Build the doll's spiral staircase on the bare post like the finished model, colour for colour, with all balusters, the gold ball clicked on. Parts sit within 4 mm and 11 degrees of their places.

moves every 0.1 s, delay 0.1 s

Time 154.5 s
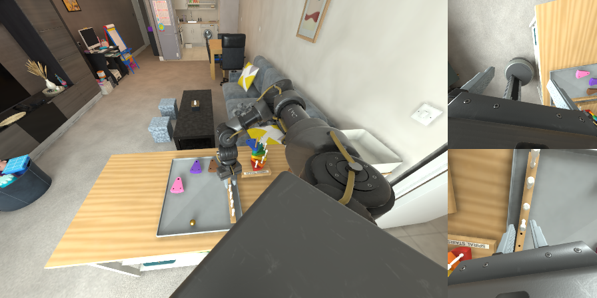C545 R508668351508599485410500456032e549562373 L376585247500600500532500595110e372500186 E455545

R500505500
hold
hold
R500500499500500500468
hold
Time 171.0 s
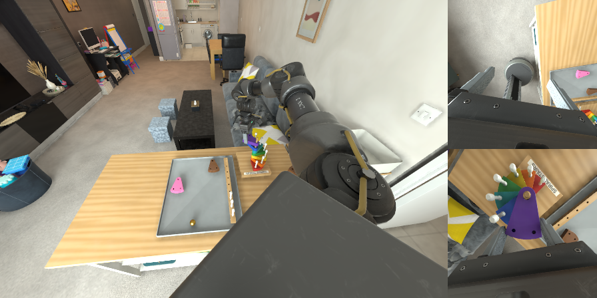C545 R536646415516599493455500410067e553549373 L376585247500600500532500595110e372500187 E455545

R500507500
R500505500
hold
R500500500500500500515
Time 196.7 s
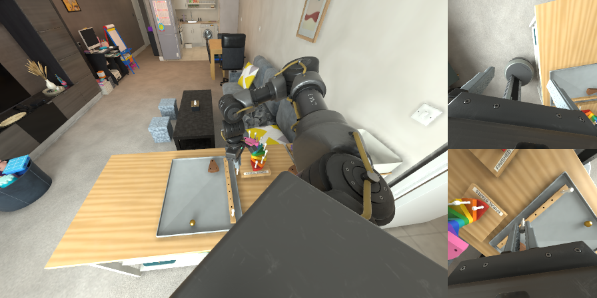C545 R518638363515599492457499410011e559544372 L376585247500600500532500595110e372500186 E455545

R516456553e511472492
R518458553e505471492
R519469557e496476495
R518481562e486485500
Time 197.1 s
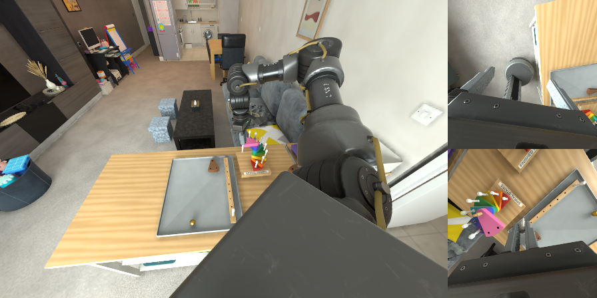C545 R524620385515599492457499410011e566532368 L376585247500600500532500595110e372500187 E455545

R516497559e479496504
R513507552e476504506
R509510538e480510506
R506507523e486509505
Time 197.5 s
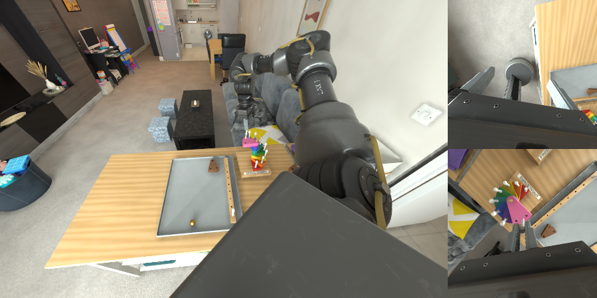C545 R531619407515599492457499410011e559529369 L376585247500600500532500595110e372500186 E455545

R503504510
R501501503
hold
hold
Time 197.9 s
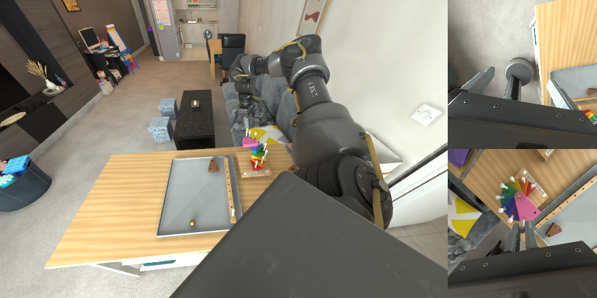C545 R532620411515599493457500410011e555532370 L376585247500600500532500595110e372500187 E455545

hold
hold
hold
R500501499
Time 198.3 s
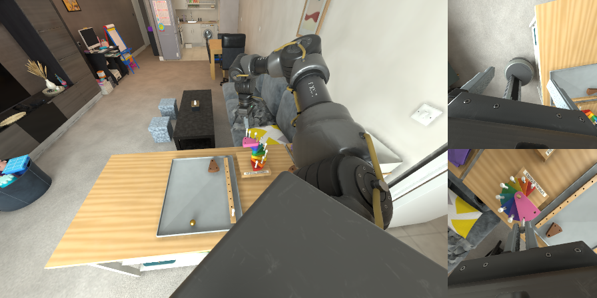C545 R532620411516599493457500410011e555531370 L376585247500600500532500595110e372500186 E455545

R500503499
R500505499500500501500
R500506500
R500506500500500501500
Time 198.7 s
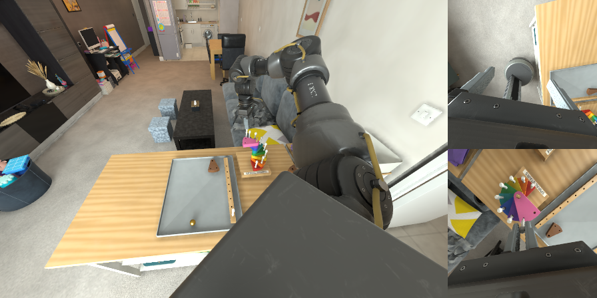C545 R532622411515599493457500410011e556532371 L376585247500600500532500595110e372500187 E455545

R500506500
R500506500
R500505500
R500505500
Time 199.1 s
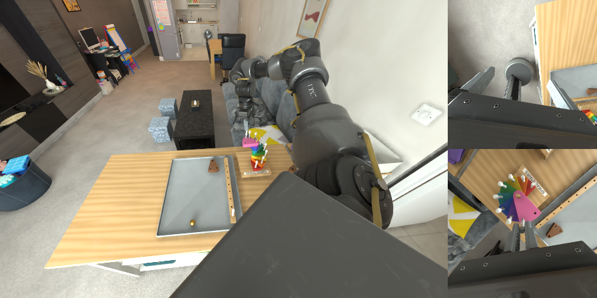C545 R531624411514599493457500410011e556534371 L376585247500600500532500595110e372500187 E455545

R500506500
R501506500
R501506500
R500505500
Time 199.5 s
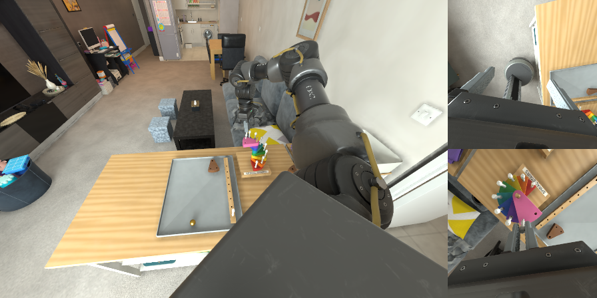C545 R532627411514599493457500410011e556535371 L376585247500600500532500595110e372500187 E455545

R500506500
R500505500
R500506499
R500505500
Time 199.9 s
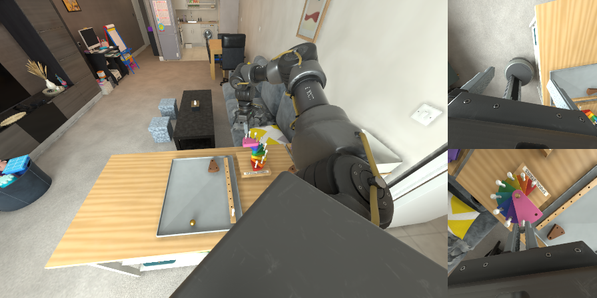C545 R532629411514599493457500410011e556536371 L376585247500600500532500595110e372500187 E455545

R500506500
R500506500
R500506499
R500504499
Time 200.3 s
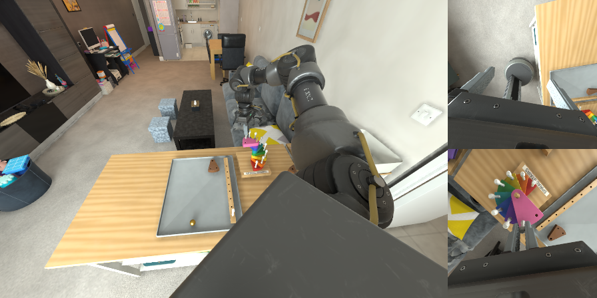C545 R532632411514599493457500410011e555538372 L376585247500600500532500595110e372500187 E455545

hold
R500501500500500500518
hold
hold
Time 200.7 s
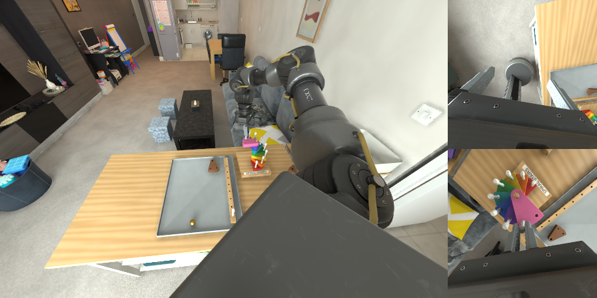C545 R532632411514599493457500410015e555538372 L376585247500600500532500595110e372500187 E455545

hold
hold
hold
hold
hold
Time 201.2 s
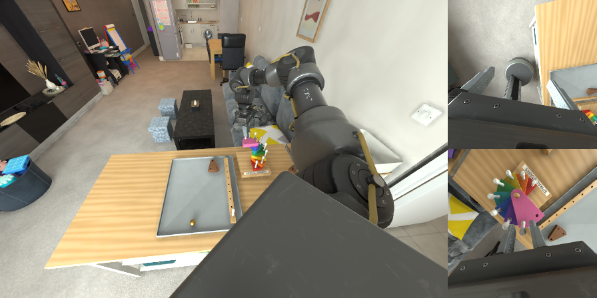C545 R532632411514599493457500410029e555538372 L376585247500600500532500595110e372500186 E455545

hold
R500486500
R499474499500504500500
R491473495500519500500
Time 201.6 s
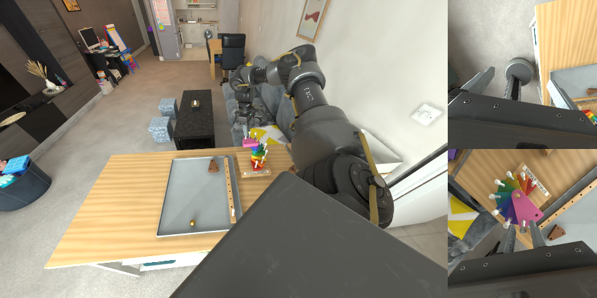C545 R532629411514599493457500410029e555537371 L376585247500600500532500595110e372500186 E455545

R484481491500535500500
R478487489500545500500
R477491489500549499540e497500500
R477494490499550500540e497497500
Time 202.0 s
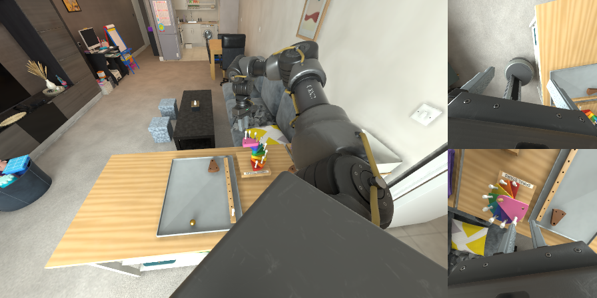C545 R525621408509599487419500442029e555535371 L376585247500600500532500595110e372500187 E455545

R478496490499550500540e503499499
R478500489500550500540e508506500
R478507489500550500538e510512501
R477519490500550500500
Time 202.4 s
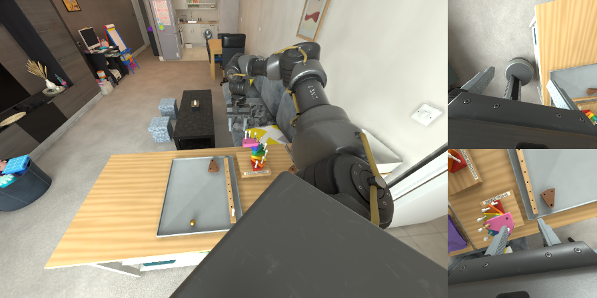C545 R516621404499599484400500508068e556535371 L376585247500600500532500595110e372500187 E455545

R477531491499550501500
R477538492499549501500
R477539493500550501500
R477539492500550500500
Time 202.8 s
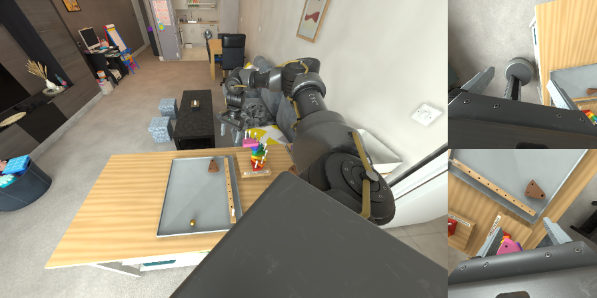C545 R506633400488599488429500571084e559545372 L376585247500600500532500595110e372500186 E455545

R478538491500550500500
R478539491500550501500
R479539492500550501500
R479540493500550501500
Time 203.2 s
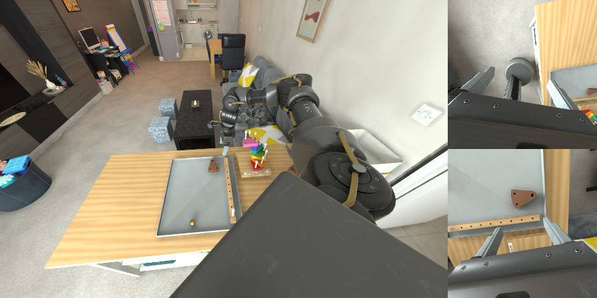C545 R497649397483599499492500600084e559556372 L376585247500600500532500595110e372500187 E455545

R479539493500550500500e479524501
R480539492500549500500e476524500
R480538492500548500500e471526499
R483533492501542500500
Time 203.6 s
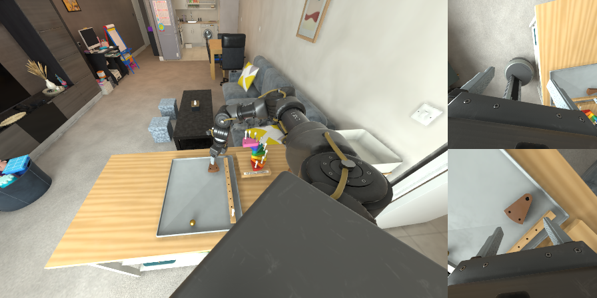C545 R489666393486599510559500581084e551566372 L376585247500600500532500595110e372500186 E455545

R487527494501535500500
R492519496500525501500
R495511498500515501500
R497504499500507500500
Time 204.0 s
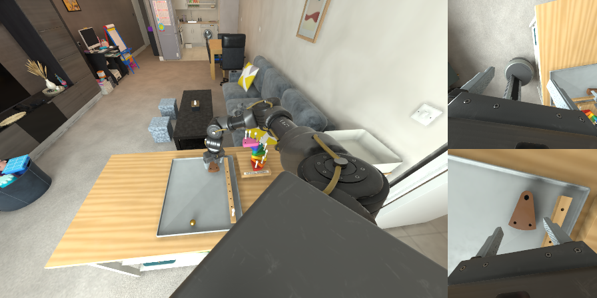C545 R484676391492599515588500548084e542576371 L376585247500600500532500595110e372500187 E455545

hold
R500500499500500500500
hold
hold
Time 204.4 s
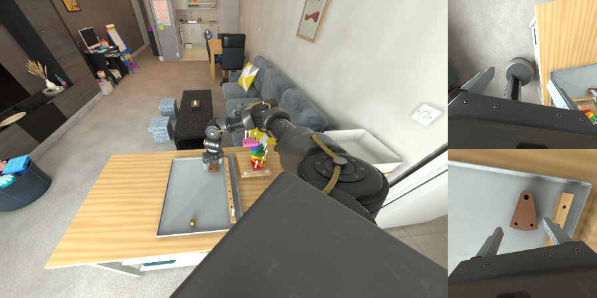C545 R483676391493599515590500544084e540577371 L376585247500600500532500595110e372500187 E455545

hold
R500508500
R500517500
R500521500
R501519500
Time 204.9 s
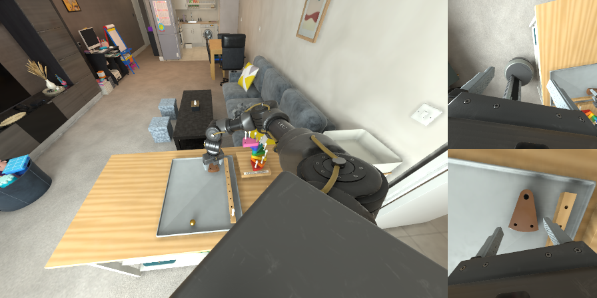C545 R483680391492599515590500544084e539579371 L376585247500600500532500595110e372500187 E455545

R501515500
R501512499
hold
hold
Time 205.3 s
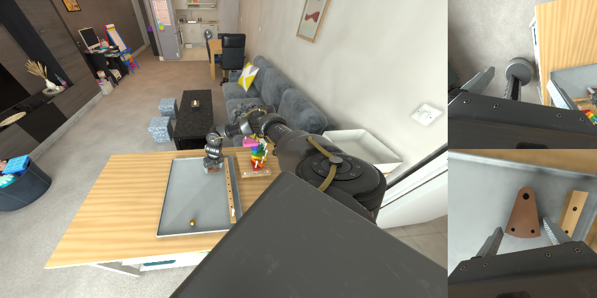C545 R484686391493599515590500544084e538583369 L376585247500600500532500595110e372500186 E455545

R500500500
R500500500500500500467
hold
R500500500
hold
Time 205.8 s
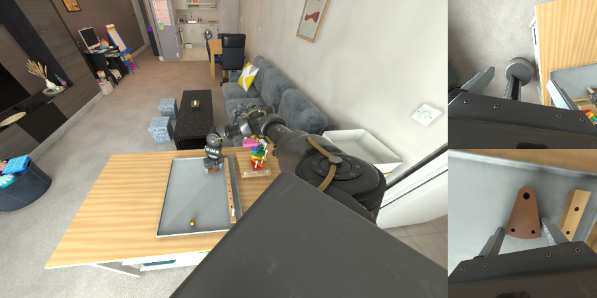C545 R484687391493599515590500544070e538583369 L376585247500600500532500595110e372500187 E455545

hold
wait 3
R500486500e504490503
R501471500500496500500e509480506
R506462501500480500500e519472508
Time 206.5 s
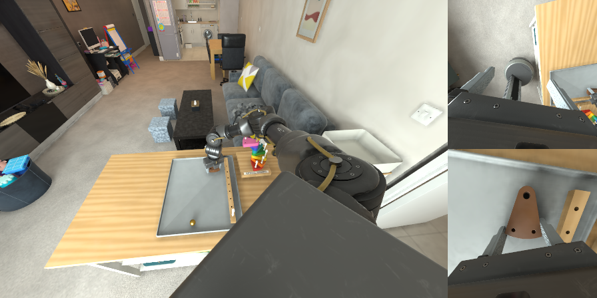C545 R484685391493599515590500544067e538582369 L376585247500600500532500595110e372500186 E455545

R512463500500462500500e527470507
R515463501500451500500
R517464501500447500500
R518465501500446500500
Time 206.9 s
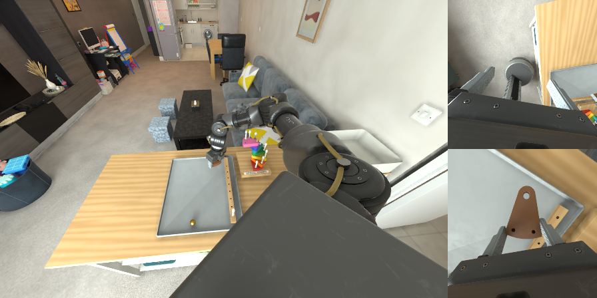C545 R487670391486598511561500579067e548570372 L376585247500600500532500595110e372500187 E455545

R517465501500446500500
R516465500500446499500e512474501
R518466500500446499500e507473502
R518469501500447499500e503476500
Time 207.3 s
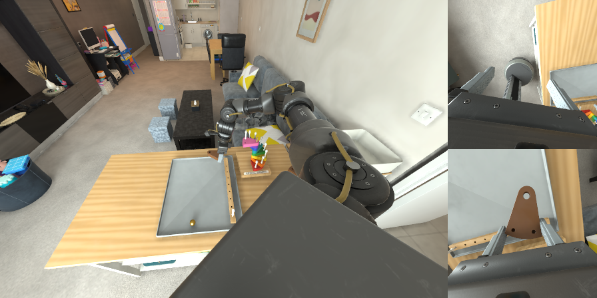C545 R494656392483598498489500599067e557560372 L376585247500600500532500595110e372500186 E455545

R519472501500447500500e501477500
R519475501500445500500
R519478502500446500500
R519479502500446499500
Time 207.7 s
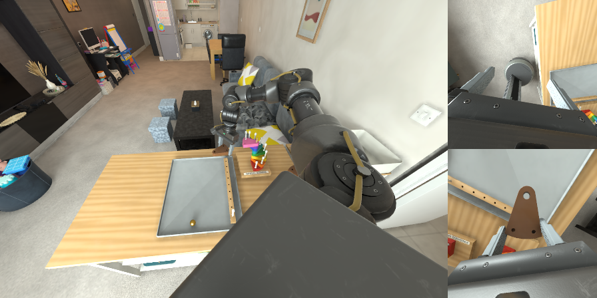C545 R502645392489598487424500565067e558551372 L376586247500600500532500595110e372500187 E455545

R520479502500445499500
R520481502500445500500
R520484503500446500500e494480498
R520487504500446500500
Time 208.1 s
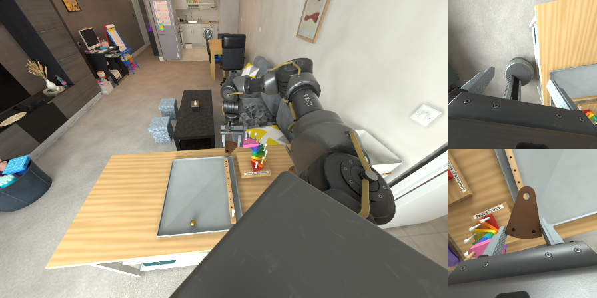C545 R510637393501598483400500494067e556544372 L376586247500600500532500595110e372501187 E455545

R520490504500446500500
R519492504500446500500
R519494504500447500500
R519493505500446500500e509487496
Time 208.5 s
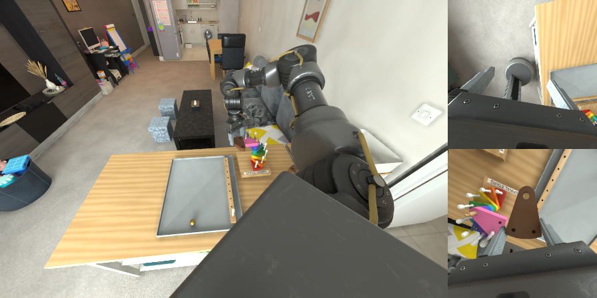C545 R518631395512599488433500426067e555537371 L376584247500600500532500595110e372500186 E455545

R519493505500446500500e513487495
R518493505500447500500
R517494505500447500500e524500495
R515497505500450500500e527506495
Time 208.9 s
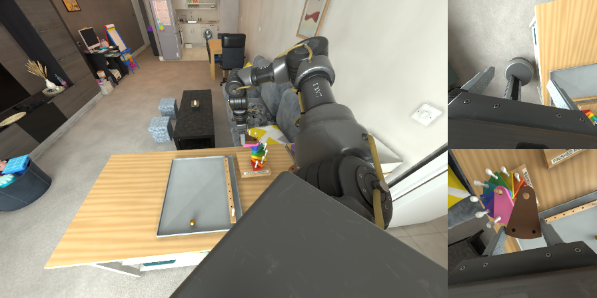C545 R526628397517599500503500400067e561532369 L376585247500600500532500595110e372500187 E455545

R514501504500455500500e526506494
R511503503500466499500
R507502501500478499500
R502500501500489500500
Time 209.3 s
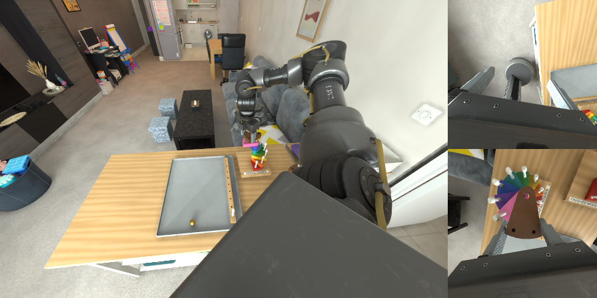C545 R531628398514599510561500421067e571534367 L376585247500600500532500595110e372500186 E455545

hold
hold
hold
hold
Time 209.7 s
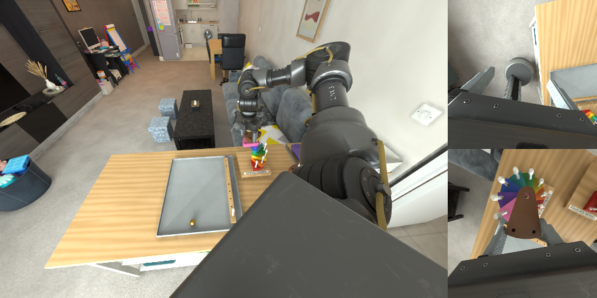C545 R532628399513599511568500427067e573534367 L376585247500600500532500595110e372500187 E455545

R499504500500501500500e502507501
R499508500500502500500e501510502
R499510500e500510502
R500510500e499509502
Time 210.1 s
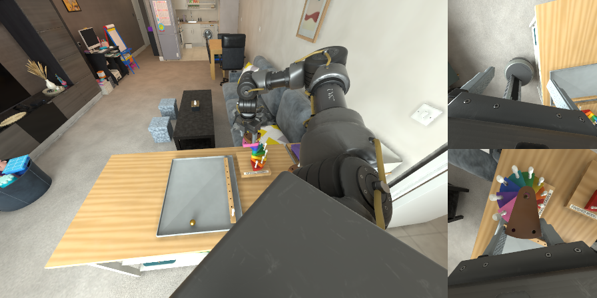C545 R532631399513599511567500426067e572537367 L376585247500600500532500595110e372500187 E455545

R500509500
R500508500
hold
hold
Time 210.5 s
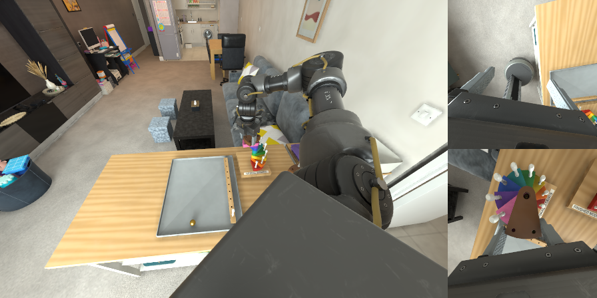C545 R532635399513599511567500426067e572540368 L376585247500600500532500595110e372500187 E455545

hold
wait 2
R500505500501500500500
R500510500
R500511499
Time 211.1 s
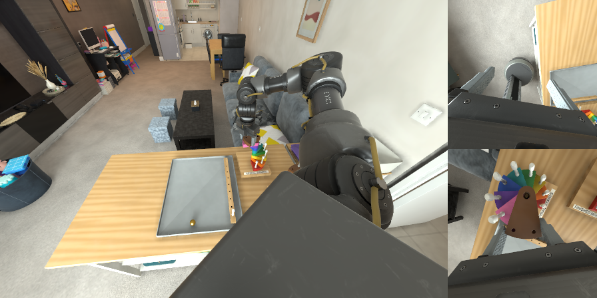C545 R532636399513598512567500426067e572540368 L376585247500600500532500595110e372500187 E455545

R500508500
R500505500e499507501
R500503500e502507500
Re502506500
